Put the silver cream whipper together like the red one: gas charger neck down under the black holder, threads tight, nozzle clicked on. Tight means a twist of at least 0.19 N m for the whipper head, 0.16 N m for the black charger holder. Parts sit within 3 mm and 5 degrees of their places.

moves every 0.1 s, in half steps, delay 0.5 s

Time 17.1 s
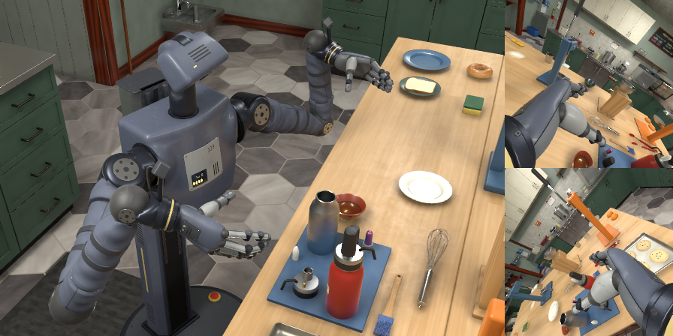C536 R498681457577523560555525420096t515488623i521606624m504606625r487607622l472604602e407734451 L581687601515537408401506486096t515512623i521394624m504394625r487393622l472396602e557751657

hold
R500496500 L500496500
R500486500e500488500 L500486500e500488500
R500474500e499474502 L500474500e498476499
R499464502e497464500 L499464502e498464499
R499456502e501456498 L499456502e502454501
R500448500e505450496 L500448500e504448505
R500454500e504454498 L500454500e502452504
R500460500e501460498 L500460500e502460501
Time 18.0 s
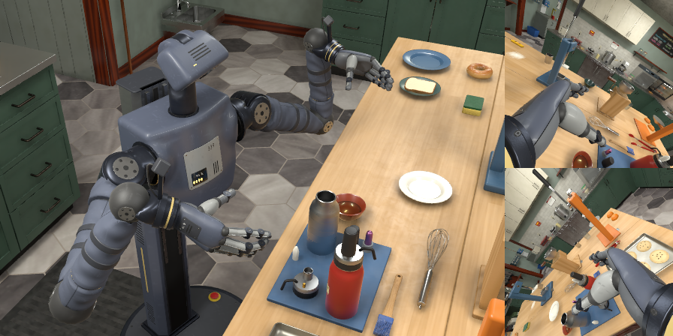C536 R498678457577523560555525420096t515488623i521606624m504606625r487607622l472604602e407731451 L581684601515537408401506486096t515512623i521394624m504394625r487393622l472396602e558747657

R500464500e500464500 L500464500e500464500
R500466500e499466502 L500464500e498466499
R500460500e500460500 L500460500e500460500
R500460500e500460500 L498462499e500462500
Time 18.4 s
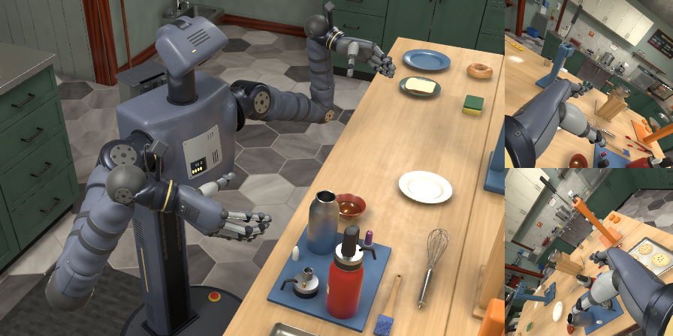C536 R498667458577523560555525420096t515488623i521606624m504606625r487607622l472604602e408721451 L581674601515537408401506486096t515512623i521394624m504394625r487393622l472396602e558737658

R498462499e500462500 L500462500e500462500
R500462500e500464500 L500462500e500462500
R500464500e500464500 L500464500e500464497
R500464500e499464502 L500464500e500464497
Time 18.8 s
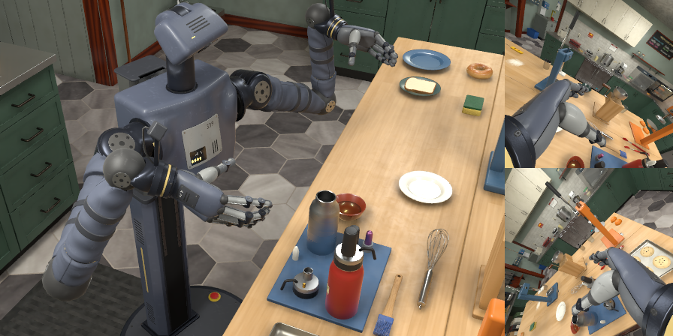C536 R498659458577523560555525420096t515488623i521606624m504606625r487607622l472604602e408712451 L581665601515537408401506486096t515512623i521394624m504394625r487393622l472396602e558728658

R500460500e500460500 L500460500e500460500
R500460500e500460500 L500460500e500460500
R500468500e496466502 L500468500e498468496
R500480500e492476504 L500480500e495482494
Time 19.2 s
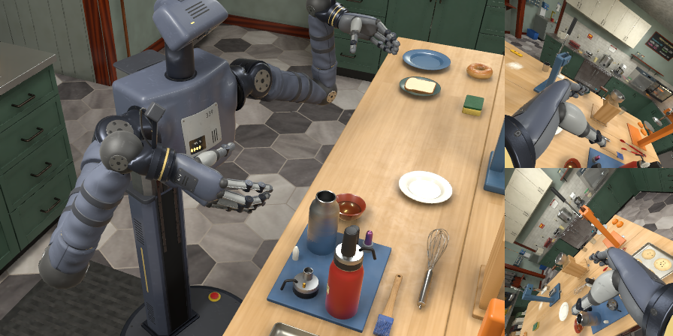C536 R498650457577523560555525420096t515488623i521606624m504606625r487607622l472604602e408704451 L581657601515537408401506486096t515512623i521394624m504394625r487393622l472396602e558720658

hold
R500498500 L500498500
L500498500
hold
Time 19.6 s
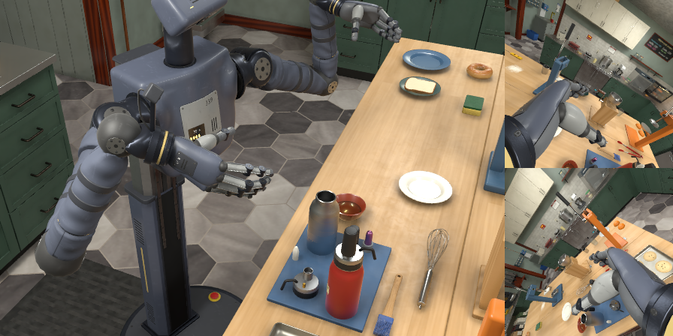C536 R498643457577523560555525420096t515488623i521606624m504606625r487607622l472604602e408697451 L581649601515537408401506486096t515512623i521394624m504394625r487393622l472396602e558713658

hold
R497498500 B499500499
B494500490
B485500473
